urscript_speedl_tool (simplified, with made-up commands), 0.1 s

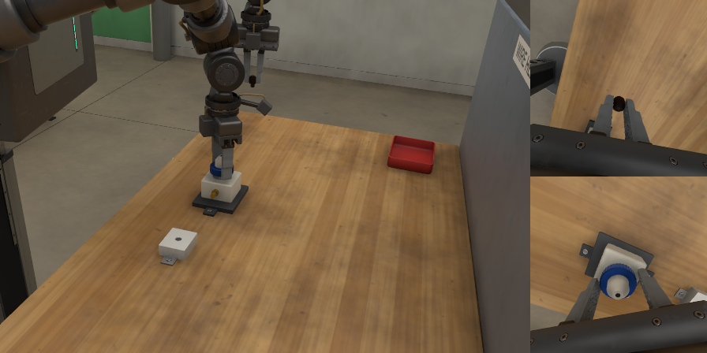R -61 498 973, 0 100 0, 36 0 -93, 57. L -7 379 1222, 0 100 0, 100 0 -10, 17. Base. Camera 575, 3 47 88, 100 -6 0

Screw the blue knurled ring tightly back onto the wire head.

right: speedl(in_tool([0.000, 0.000, 0.000, 0.00, -0.01, -1.98]), a=5)
right: rq_move(123)
left: speedl(in_tool([0.000, 0.000, 0.000, 0.00, 0.00, 0.00]), a=5)
left: rq_move(230)
set_base([0.000, 0.000, 0.00])
